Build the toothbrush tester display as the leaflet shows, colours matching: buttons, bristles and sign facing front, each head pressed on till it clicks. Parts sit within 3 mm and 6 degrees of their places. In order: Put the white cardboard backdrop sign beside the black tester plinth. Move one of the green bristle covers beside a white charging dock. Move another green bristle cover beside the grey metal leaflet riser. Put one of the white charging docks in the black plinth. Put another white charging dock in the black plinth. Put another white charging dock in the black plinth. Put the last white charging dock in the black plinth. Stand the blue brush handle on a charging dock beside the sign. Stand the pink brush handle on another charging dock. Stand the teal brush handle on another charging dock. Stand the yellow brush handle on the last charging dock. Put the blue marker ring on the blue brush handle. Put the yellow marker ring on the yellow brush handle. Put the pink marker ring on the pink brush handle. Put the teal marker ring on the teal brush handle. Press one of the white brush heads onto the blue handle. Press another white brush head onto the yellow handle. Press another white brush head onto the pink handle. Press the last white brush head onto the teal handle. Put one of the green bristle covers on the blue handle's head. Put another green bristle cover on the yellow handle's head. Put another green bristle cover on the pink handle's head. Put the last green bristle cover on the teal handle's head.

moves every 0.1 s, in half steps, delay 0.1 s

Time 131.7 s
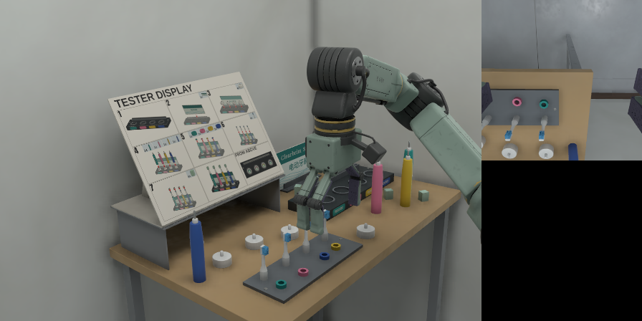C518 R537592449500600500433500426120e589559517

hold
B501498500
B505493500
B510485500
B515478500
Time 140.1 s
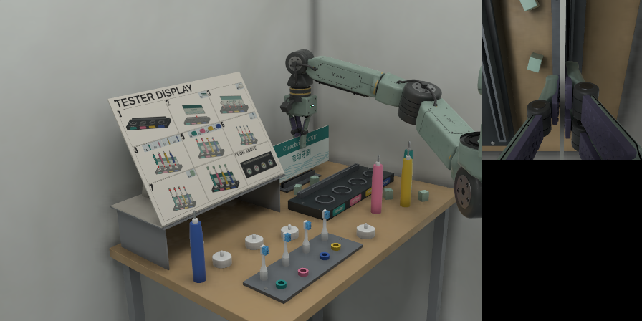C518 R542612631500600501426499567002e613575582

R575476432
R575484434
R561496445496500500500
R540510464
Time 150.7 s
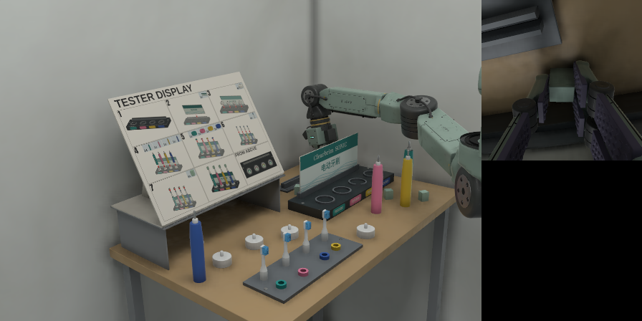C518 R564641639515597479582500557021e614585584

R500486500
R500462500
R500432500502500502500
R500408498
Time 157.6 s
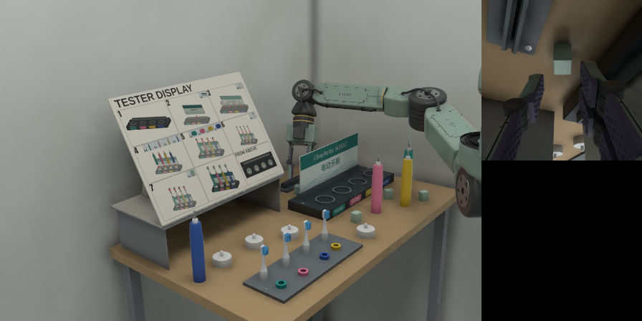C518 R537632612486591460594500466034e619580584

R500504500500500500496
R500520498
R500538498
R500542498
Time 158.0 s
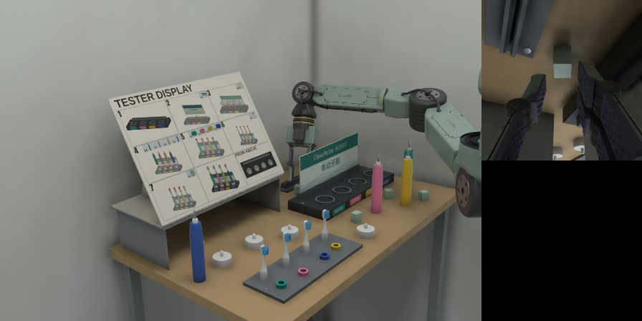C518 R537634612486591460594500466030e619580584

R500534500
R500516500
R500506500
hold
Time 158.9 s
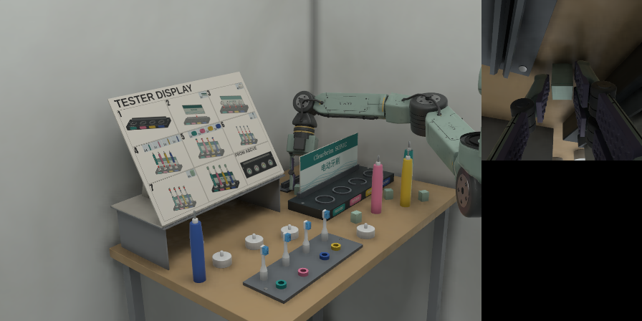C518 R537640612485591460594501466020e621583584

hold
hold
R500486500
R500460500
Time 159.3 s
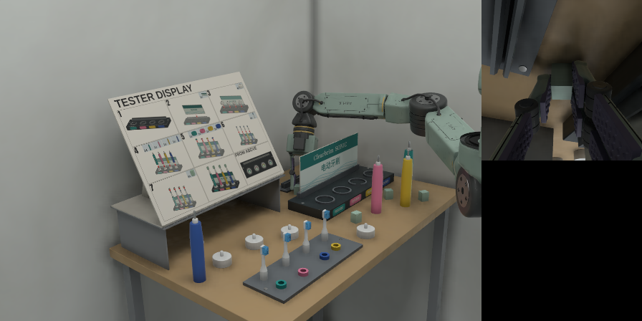C518 R537640612485591460594500466018e620583584

R500428500
R500404500
R500388500
R500386496500496500500
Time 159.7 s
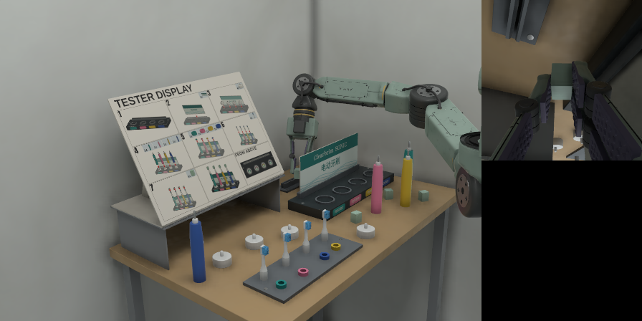C518 R537624612485591461594501466018e619577583

R502394492500488500500
R505406482502476500500
R507430476504466502500
R507456474504462504500
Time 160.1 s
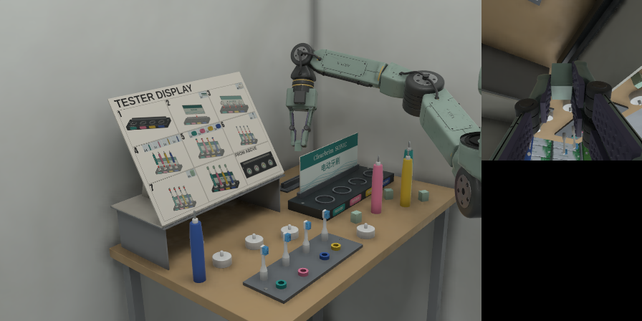C518 R538603609489591460597501477018e614568579

R507474474506462504500
R507484474506462504500
R507488472506460504500
R507492472504460502500
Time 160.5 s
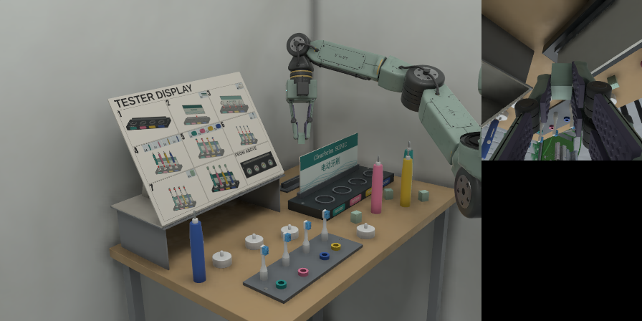C518 R539598604497593463600505504018e613565578

R507496474504462502500
R505498474504460502500
R507500474504460502500
R507500474504460500500
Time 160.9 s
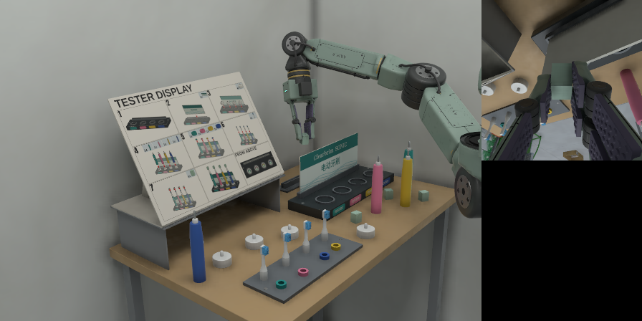C518 R541597597507594467593505536018e613563577

R507500476504462500500
R505500474504460502500
R505500474502462502500
R505500476502462500500e502488494
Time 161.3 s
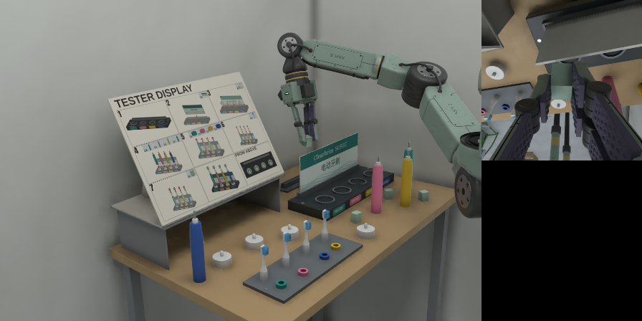C518 R542597593514595472581505558018e614562577

R505500476502462500500e500484492
R503500476502460500500e500486492
R501500476504460502500e500490494
R499500476504460500500e498490494
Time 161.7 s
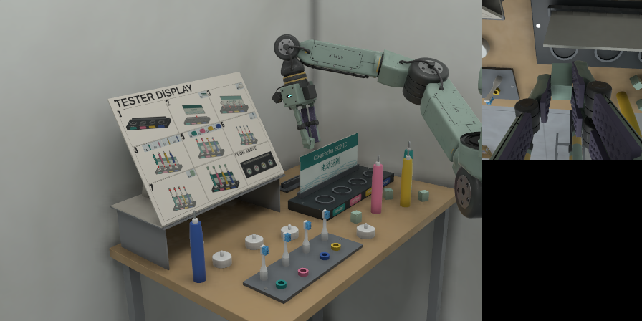C518 R542597588521595479562504578018e614560575

R499500476502462500500e496490494
R497500476502460500500e496490494
R495500478502460500500
R495500478502462500500
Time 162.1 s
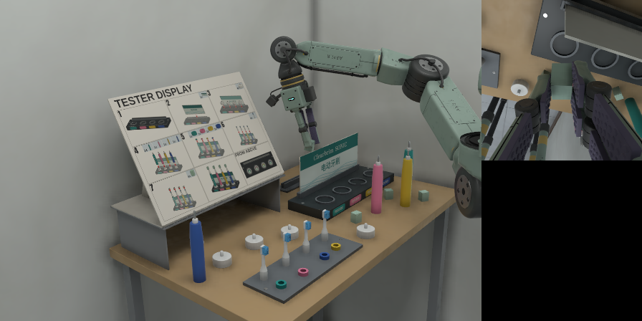C518 R542597583525596488537502593018e613558574

R495500478502462500500
R493500476502460500500
R491500476504460500500
R489500479504462500500e492492494
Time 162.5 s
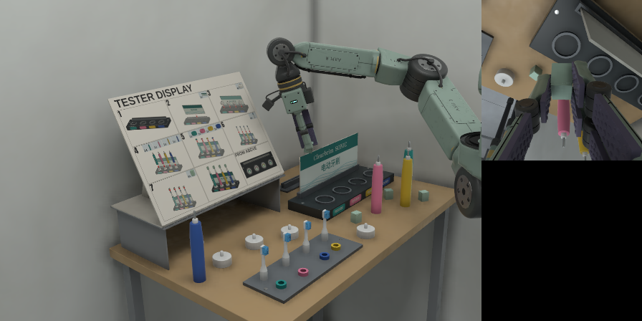C518 R541597578528596497510500599018e612557574

R489500479502460500500e492492494
R487500479502460500500
R487500479502460500500
R485500479504460500500
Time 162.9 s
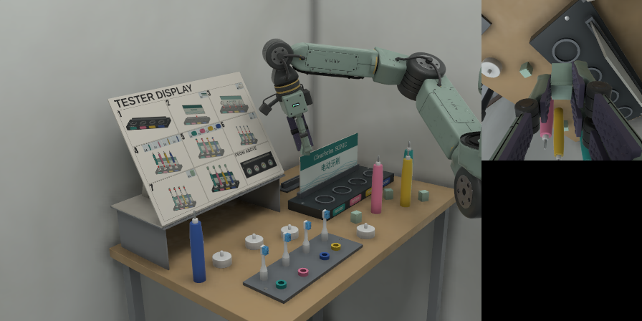C518 R538597574527596507482498598018e610556573

R485500479504462498500
R485500481504462498500
R485500481502460498500
R485500479502460500500
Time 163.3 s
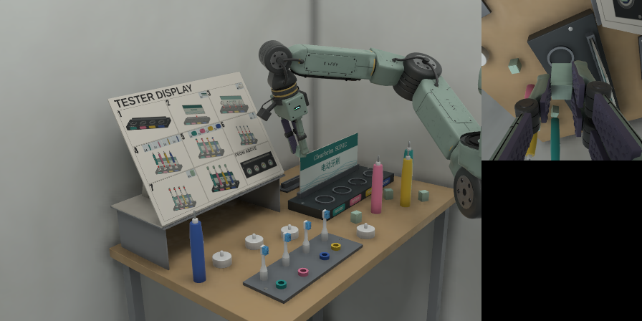C518 R535597570525595517455496589018e607556572

R483500479504462500500
R483502479504462498500
R483506481504462496500
R483510479504460496500
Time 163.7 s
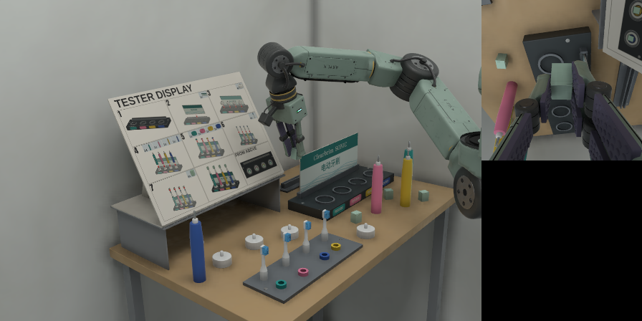C518 R531597565520594526432495573018e605556572

R487508483504468498500
hold
hold
R500500500498500500500
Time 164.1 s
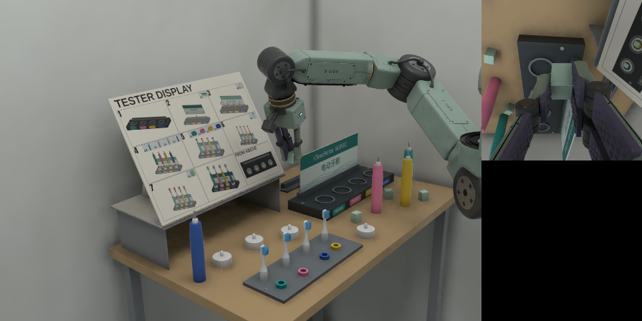C518 R529599563517594531420494560018e603557572

hold
hold
R494510492504486496500
R487522485506470492500
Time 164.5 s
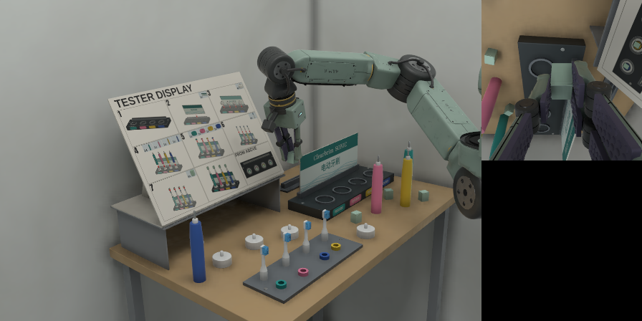C518 R529599562517594531420495560018e603557572

R483540479507462490500
R483558479507464490500
R489584485504474492500
R494604490502486496500
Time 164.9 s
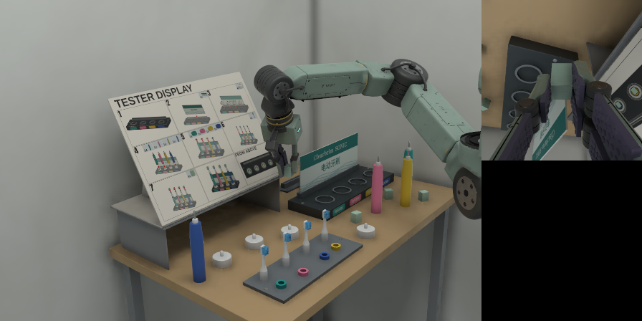C518 R526608558515591539407499538018e599560572

R498612498
R500610500
R500590500
R500574500
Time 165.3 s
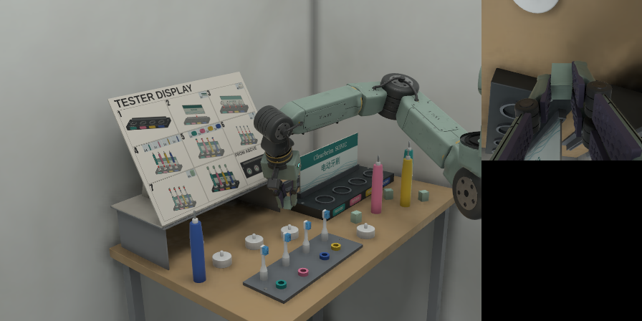C518 R526631558515590540406500534018e596569575

R498550500
R500530498
R500514498
hold
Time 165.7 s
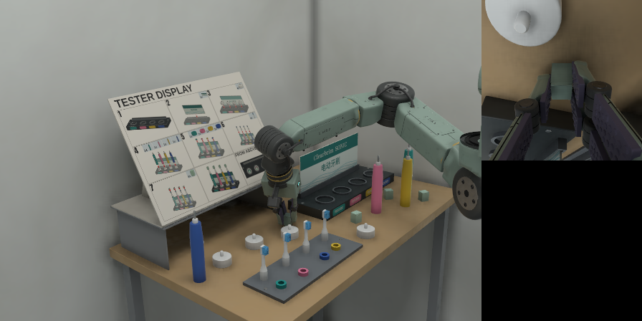C518 R525640558514590540406499534018e595574577

hold
R500502500498500500518
hold
hold
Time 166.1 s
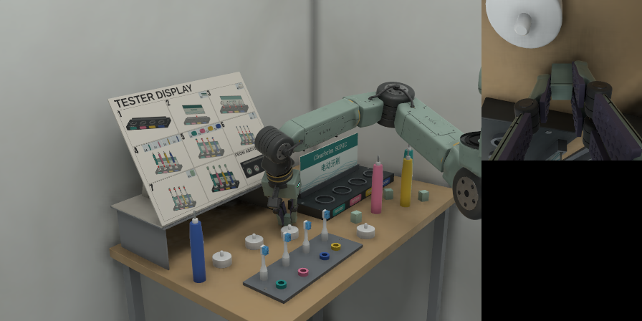C518 R525640558514591540406500534020e595574577

hold
hold
hold
R500490502
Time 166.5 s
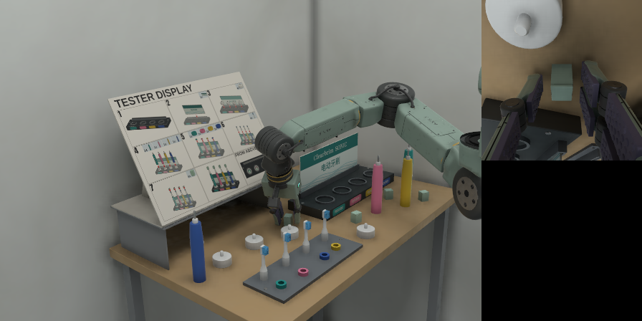C518 R525640558514591540406500534036e595574577

R500474500
R500460494496500502500
R501454482488502505500
R501460472480506507500
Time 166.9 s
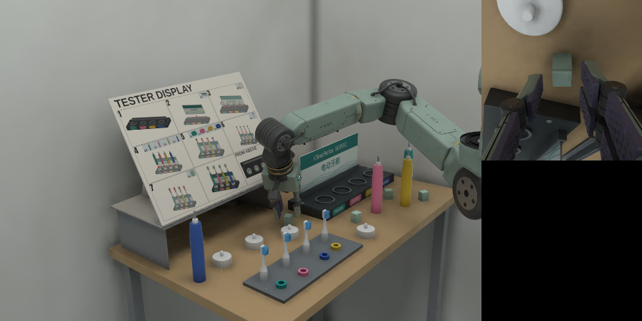C518 R525635557513592538406499534036e596572577

R500472464472508509500
R500484460471510511500e521526515
R502490456469510512500
R502496458471510511500
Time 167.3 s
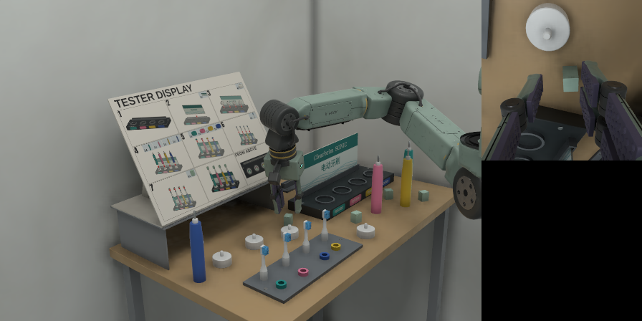C518 R525629549508598520408499540036e600574579

R500500462473508511500
R501508472478506509500
R499516480484504507500
R500516490
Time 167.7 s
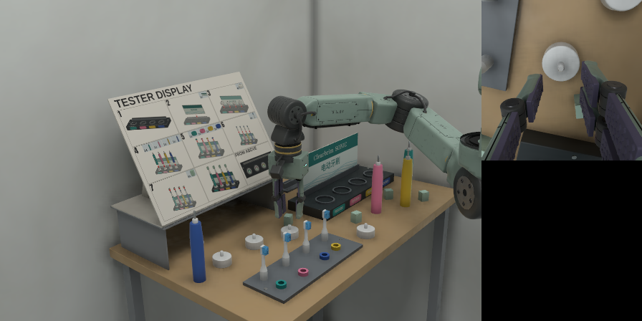C518 R526630542501600502410500544036e604580582

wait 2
R500500500
hold
R500500500500500500524
hold
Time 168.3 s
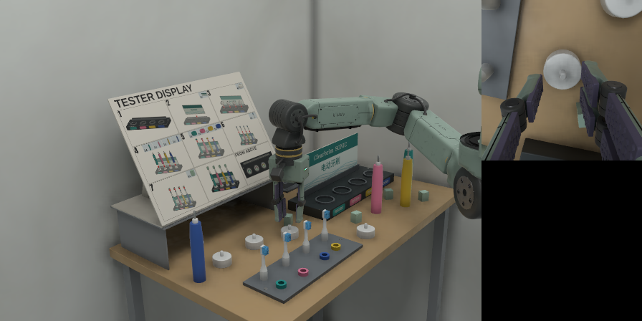C518 R525631541500600500411500545036e605582582

hold
hold
hold
hold
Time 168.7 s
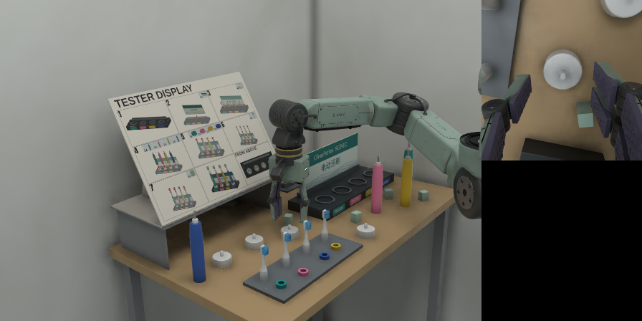C518 R525631541500600500411500545060e605582582

R500508500
R500522502
R498534502
R498538500
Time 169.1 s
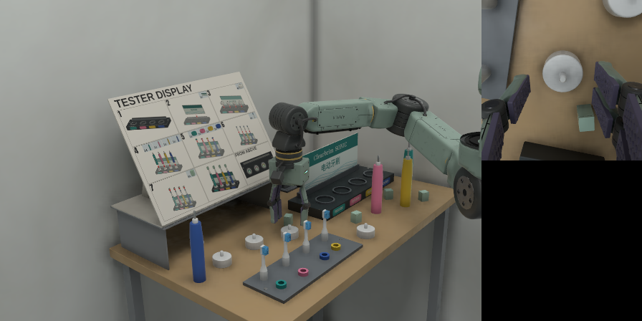C518 R525634542500600501411500545060e605583582

R500534500
R500526500
R500514500
R500506500
